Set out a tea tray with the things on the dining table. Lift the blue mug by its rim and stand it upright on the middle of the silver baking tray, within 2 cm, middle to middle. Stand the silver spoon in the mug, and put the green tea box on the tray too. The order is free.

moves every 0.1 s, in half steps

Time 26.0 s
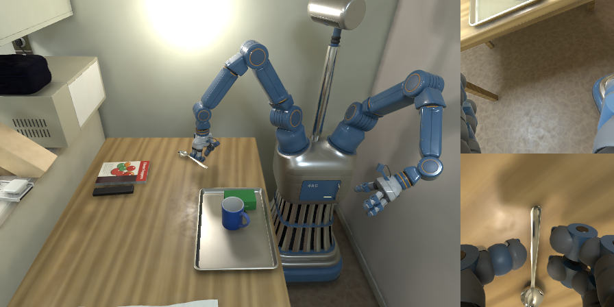C534 R473693530500600499439500421017t500480606i515519608m485520608e524583548 L620674444419558498513522597114t500572616i515429617m485429617e673595506

Rt500498503i500502502m500501502
R499500502t500498502m500501501
hold
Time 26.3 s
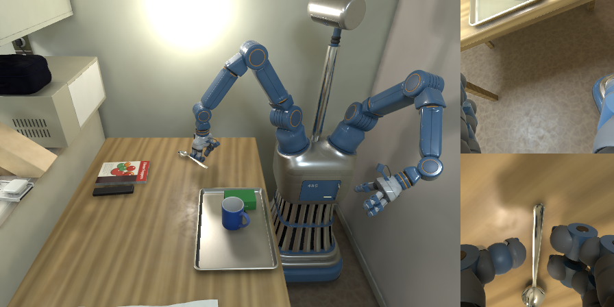C534 R472694531500600500439500420019t500479608i515520609m485520609e523583547 L620674444419558498513522597114t500572616i515429617m485429617e673595506

hold
R500512500
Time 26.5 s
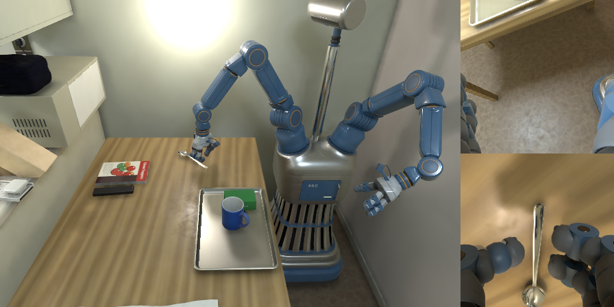C534 R472694531500600500439500420020t500478608i515521609m485521609e523583547 L620674444419558498513522597114t500572616i515429617m485429617e673595506

R497526501
R497534501
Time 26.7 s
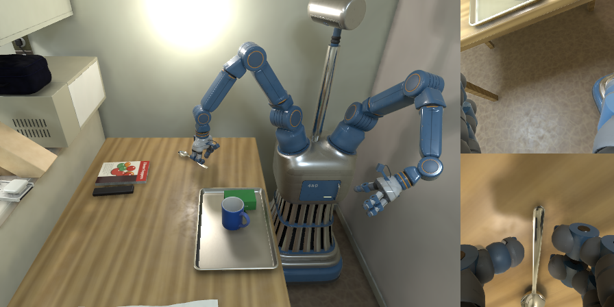C534 R472697531500600500439500420021t500478608i515521609m485521609e522584546 L620674444419558498513522597114t500572616i515429617m485429617e673595506

R497536501
R499532502
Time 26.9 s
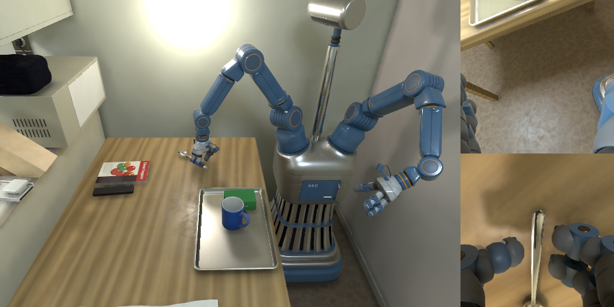C534 R472701531500600500439500420021t500478608i515521609m485521609e519586544 L620674444419558498513522597114t500572616i515429617m485429617e673595506

R499526502
R502520501
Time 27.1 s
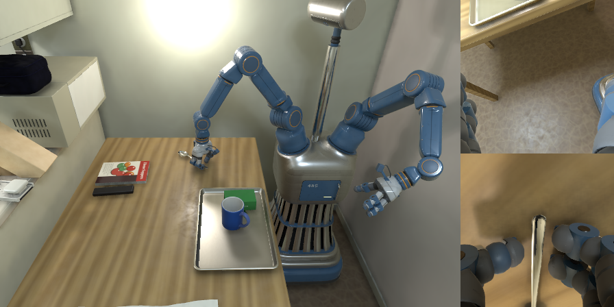C534 R472704531500600500439500421021t500478608i515521609m485521609e518588543 L620674444419558498513522597114t500572616i515429617m485429617e673595507

R500516500
R500508500
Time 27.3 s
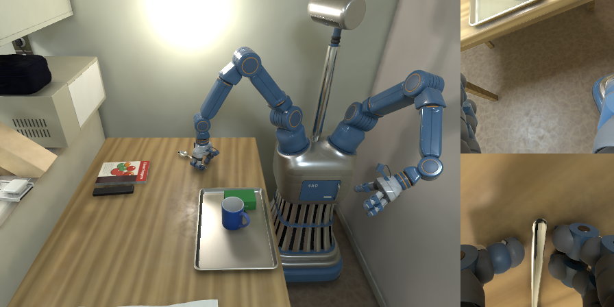C534 R472705531500600500439500420020t500478607i515521609m485521609e517589542 L620674444419558498513522597114t500572616i515429617m485429617e673595507

hold
Rt500502500i500497500m500497500
Rt500504500i500495500m500495500
Ri500495500
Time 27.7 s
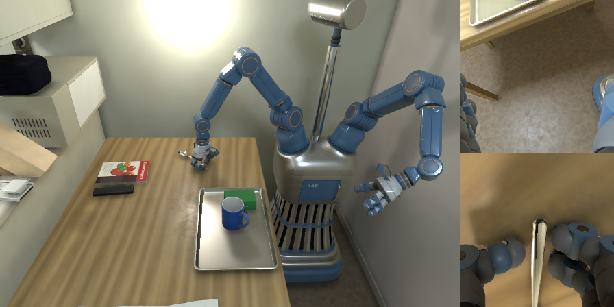C534 R472705531500600500439500420019t500479607i515520610m485520609e517589542 L620674444419558498513522597114t500572616i515429617m485429617e673596506

Rt500504501i500495500m500495500
Rt500504501i500494500m500495500
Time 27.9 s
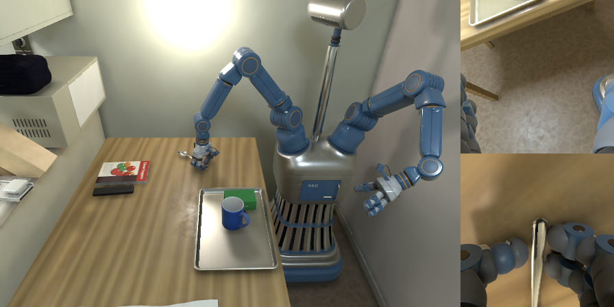C534 R472705531500600500439500420012t500482607i515517610m485517609e517589542 L620674444419558498513522597114t500572616i515429617m485429617e673596506

Rt500504501i500494502m500494502
Rt500504501i500493502m500494503
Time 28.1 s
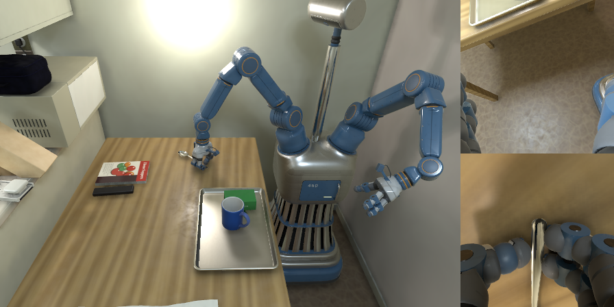C534 R472705531500600500439500420007t500484607i515514610m485514610e517589542 L620674444419558498513522597114t500572616i515429617m485429617e673596506

Rt500504500i500493500m500493501
Rt500505500i500494500m500494500
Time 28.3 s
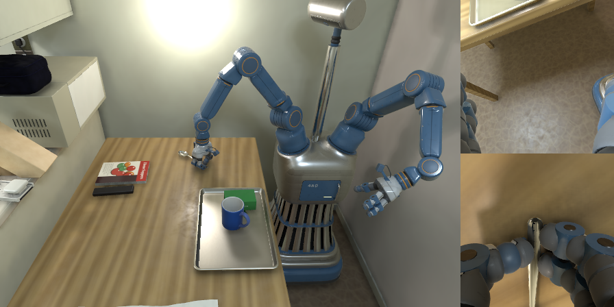C534 R472705531500600500439500420002t500486608i515510611m485511611e517589542 L620674444419558498513522597114t500572616i515429617m485429617e673595506

Rt500505500m500499500
Rt500503499i500501500
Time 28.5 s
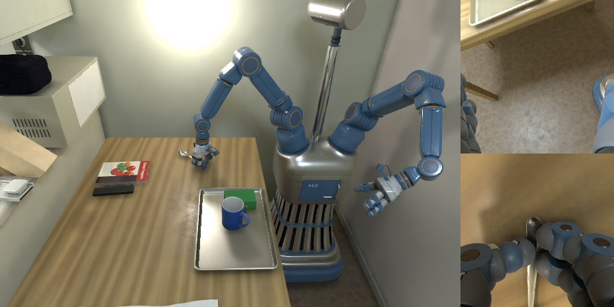C534 R472705531500600500439500420000t500487609i515508612m485509612e517588542 L620674444419558498513522597114t500572616i515429617m485429617e673595506

R502506501t500502498i500500499m500499499
Rt500502497i500498498m500497498
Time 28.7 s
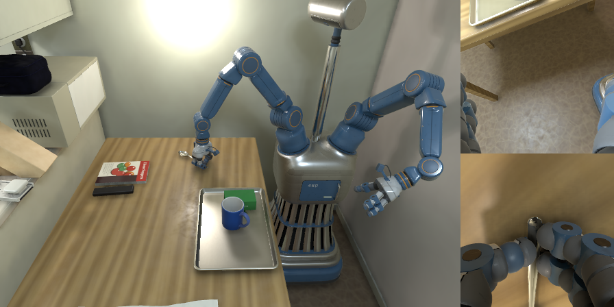C534 R472705531500600500439500420000t500488609i515509612m485510612e517588542 L620674444419558498513522597114t500572616i515429617m485429617e673596506

R502500501
R502492501i500498499
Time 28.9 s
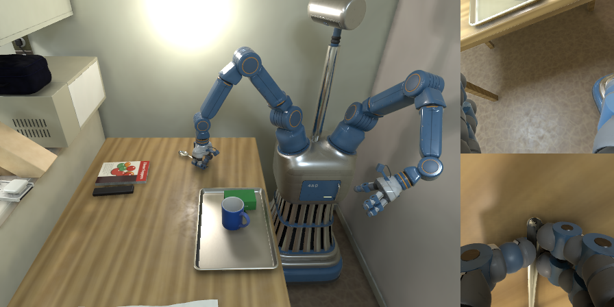C534 R472705531500600500439500420000t500487608i515509611m485510611e517588542 L620674444419558498513522597114t500572616i515429617m485429617e673596506

R500486500
R500480500
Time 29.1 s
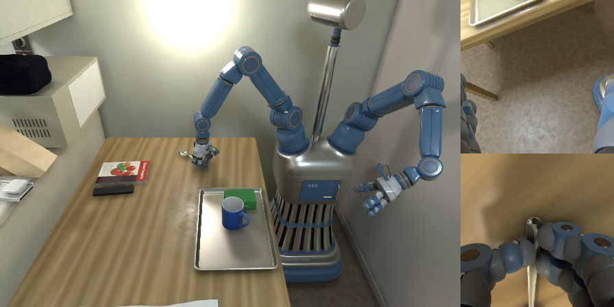C534 R472704531500600500439500420000t500487608i515509611m485509611e518588542 L620674444419558498513522597114t500572616i515429617m485429617e673596506

R500474500
R500468500
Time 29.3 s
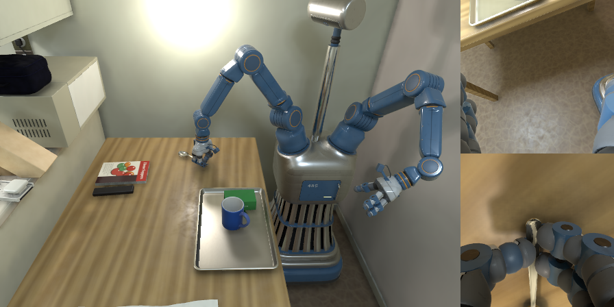C534 R472701531500600500439500420000t500487608i515509611m485509611e519586544 L620674444419558498513522597114t500572616i515429617m485429617e673595507

R499468502
R500474500
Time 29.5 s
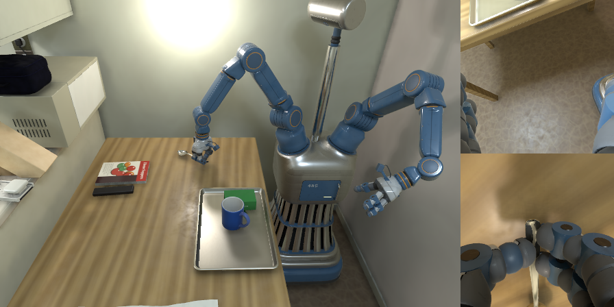C534 R472697531500600500439500420000t500487608i515509611m485509612e521585545 L620674444419558498513522597114t500572616i515429617m485429617e673595507

R500486500
hold
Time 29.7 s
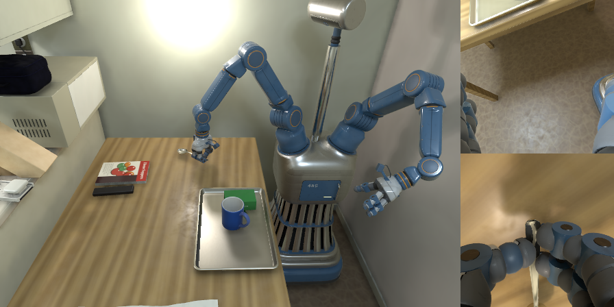C534 R472696531500600500439500420000t500487608i515509611m485509612e522584546 L620674444419558498513522597114t500572616i515429617m485429617e673595506

hold
R500486500
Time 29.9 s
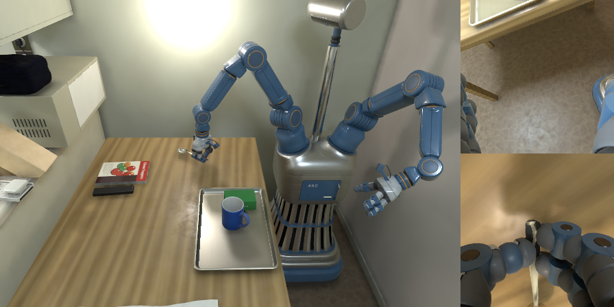C534 R472696531500600500439500420000t500487608i515509611m485509612e522584546 L620674444419558498513522597114t500572616i515429617m485429617e673596506

R501466498
R504440493
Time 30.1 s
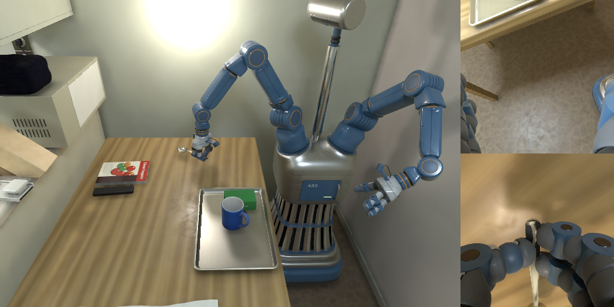C534 R472692531500600500439500420000t500487608i515509611m485509612e524583548 L620674444419558498513522597114t500572616i515429617m485429617e673596506

R508418486
R512406475498502499500
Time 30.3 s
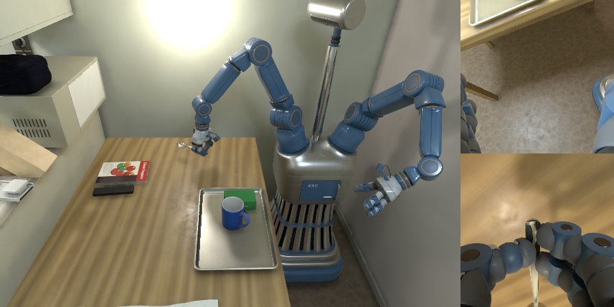C534 R473686530500600500439500420000t500487608i515509611m485509612e528580552 L620674444419558498513522597114t500572616i515429617m485429617e673596506

R516404463498502496500
R521410452496502495500
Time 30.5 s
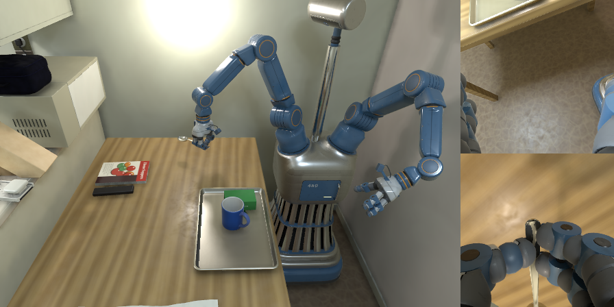C534 R475673526501600499439500421000t500487608i515509611m485509612e532578556 L620674444419558498513522597114t500572616i515429617m485429617e673596506

R524418442492504493500
R530426432492504491500
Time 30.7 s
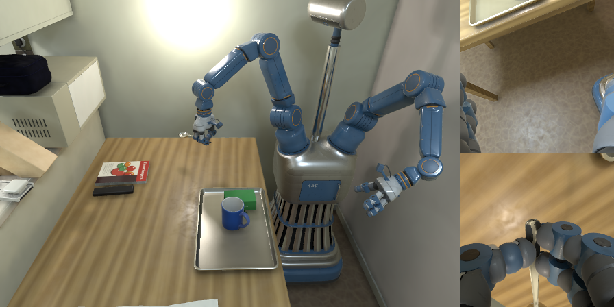C534 R477666521502600497438499421000t500487608i515509611m485509612e535577559 L620674444419558498513522597114t500572616i515429617m485429617e673596506

R534434425490504490500
R537442420488506489500
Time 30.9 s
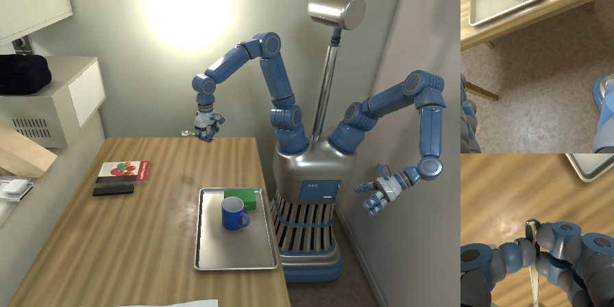C534 R481656511507599492436498423000t500487608i515509611m485509612e536577559 L620674444419558498513522597114t500572616i515429617m485429617e673595506

R537450415488506489500
R538458413486506488500
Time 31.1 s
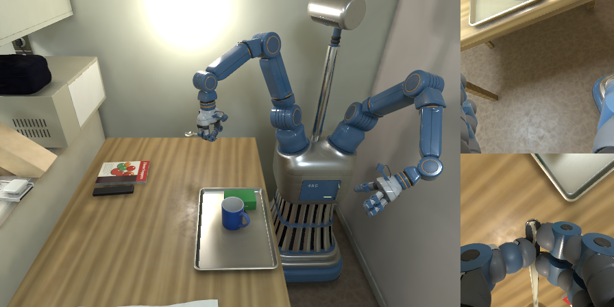C534 R485651502511599488434498425000t500487608i515509611m485509612e535577558 L620674444419558498513522597114t500572616i515429617m485429617e673595507

R540464410486506488500
R541468408486506488500
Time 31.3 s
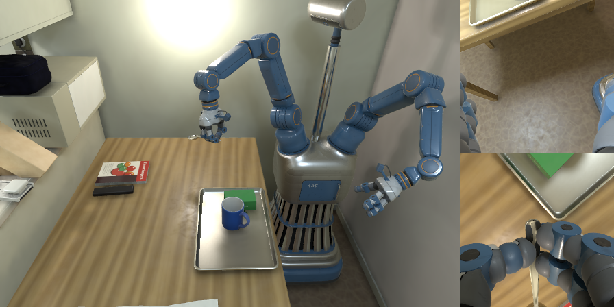C534 R489647492515597482433497426000t500487608i515509611m485509612e534577556 L620674444419558498513522597114t500572616i515429617m485429617e673595507

R542474407485506487500
R542478407483506486500
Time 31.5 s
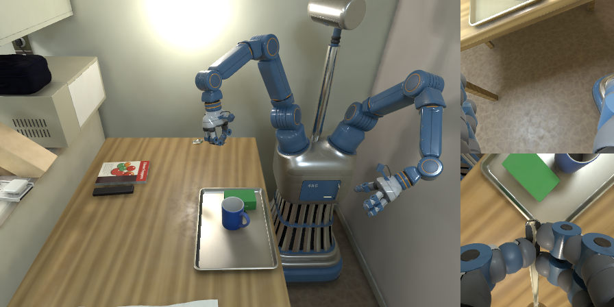C534 R494644482520595477431497428000t500487608i515509611m485509612e533578552 L620674444419558498513522597114t500572616i515429617m485429617e673595507

R542482407483508486500
R542486407483508486500
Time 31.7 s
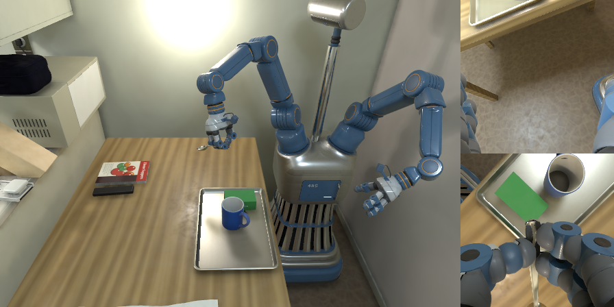C534 R499642471524592470428496430000t500487608i515509611m485509612e532579548 L620674444419558498513522597114t500572616i515429617m485429617e673595507

R543490405481508485500
R543494405480508482500
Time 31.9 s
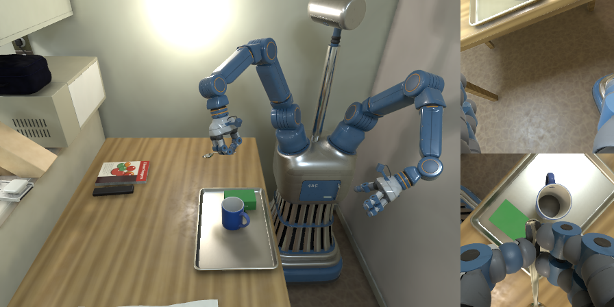C534 R502641464527590466427496432000t500487608i515509611m485509612e531580544 L620674444419558498513522597114t500572616i515429617m485429617e673595507

R543498405479510481500
R543500405477512480500
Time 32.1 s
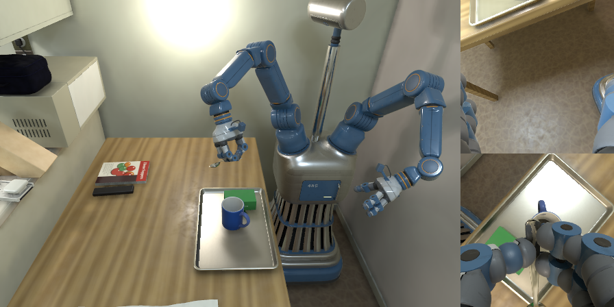C534 R508640450533583456424497436000t500487608i515509611m485509612e529581540 L620674444419558498513522597114t500572616i515429617m485429617e673595507

R541504408475512479500
R537508415473512478500
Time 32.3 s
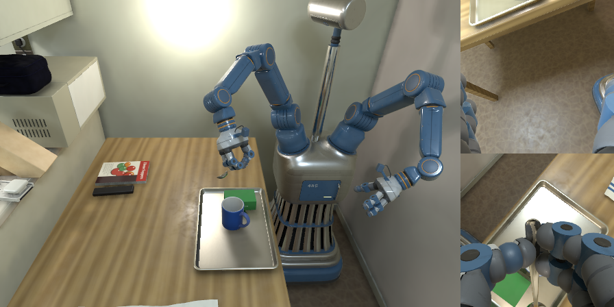C534 R512640442537578450421498438000t500487608i515509611m485509612e528583535 L620674444419558498513522597114t500572616i515429617m485429617e673595507

R533510427475512479500
R523510448479510484500
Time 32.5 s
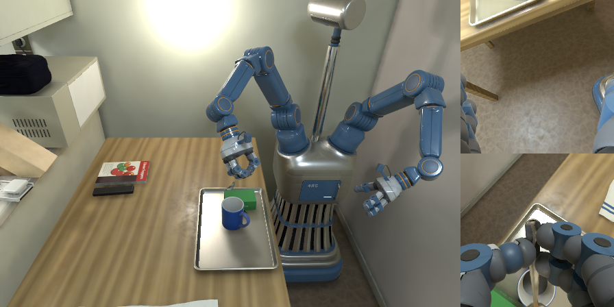C534 R517642432541568439418499443000t500487608i515509611m485509612e527585532 L620674444419558498513522597114t500572616i515429617m485429617e673595507

R512508470485506487500
R504504489
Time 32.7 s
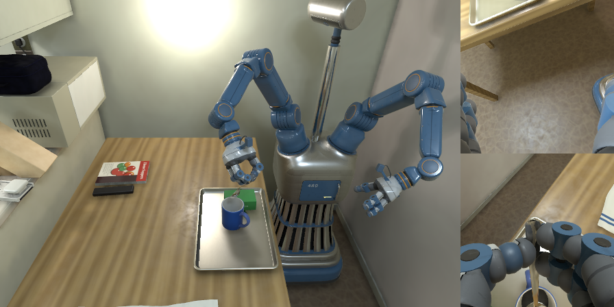C534 R518643428543562434416500445000t500487608i515509611m485509612e526586530 L620674444419558498513522597114t500572616i515429617m485429617e673595507

hold
hold
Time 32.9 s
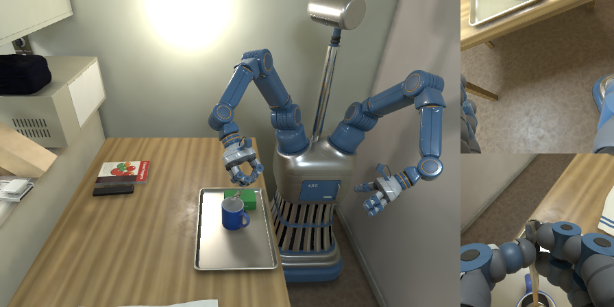C534 R519643427544561434416501445000t500487608i515509611m485509612e526586530 L620674444419558498513522597114t500572616i515429617m485429617e673595507

hold
hold
hold
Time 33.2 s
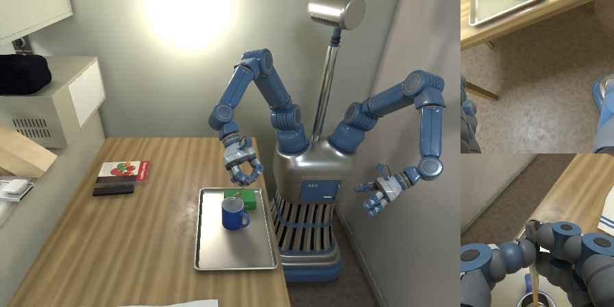C534 R519643427543561434416500445000t500487608i515509611m485509612e526586530 L620674444419558498513522597114t500572616i515429617m485429617e673595506

R499508502501500503500
R497520505504500505500
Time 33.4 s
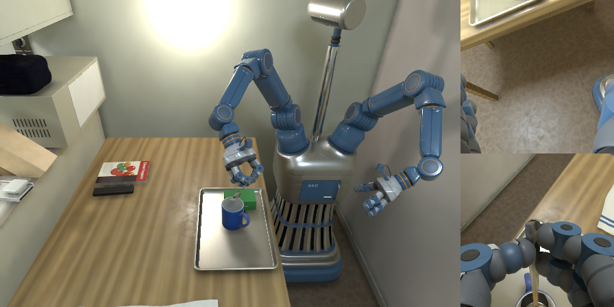C534 R518644428543562434416500445000t500487608i515509611m485509612e526586530 L620674444419558498513522597114t500572616i515429617m485429617e673595506

R494538506507500504500
R493552508
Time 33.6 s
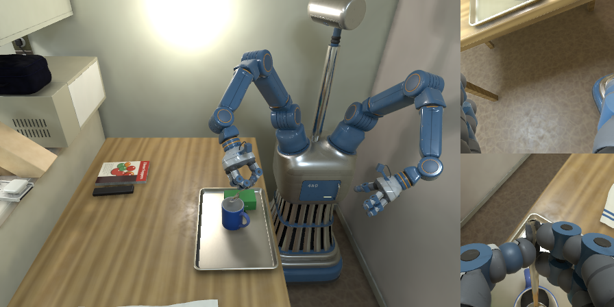C534 R518649428542564436416500445000t500487608i515509611m485509612e526587529 L620674444419558498513522597114t500572616i515429617m485429617e673595506

R491560511503500502500
R491562511
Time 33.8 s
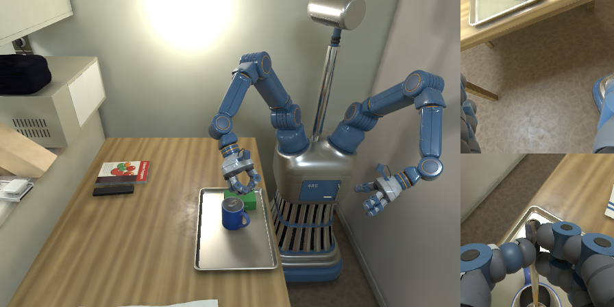C534 R517656429542565436416500445000t500487608i515509611m485509612e525588528 L620674444419558498513522597114t500572616i515429617m485429617e673596506

R491560511
R492556509
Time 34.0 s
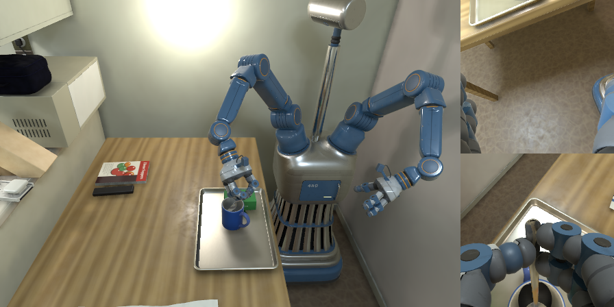C534 R516663430541565436416500445000t500487608i515509611m485509612e523590527 L620674444419558498513522597114t500572616i515429617m485429617e673595507

R493542508
R496532507
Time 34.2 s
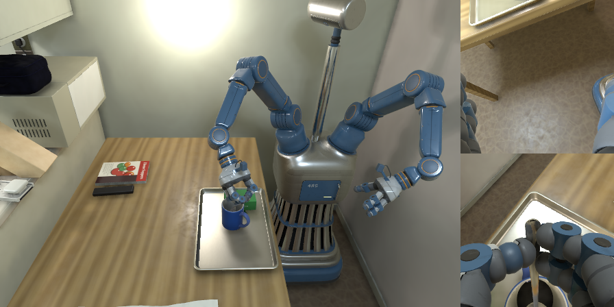C534 R515666431542565436416500445000t500487608i515509611m485509612e522591525 L620674444419558498513522597114t500572616i515429617m485429617e673595507

R497524505
R498518503
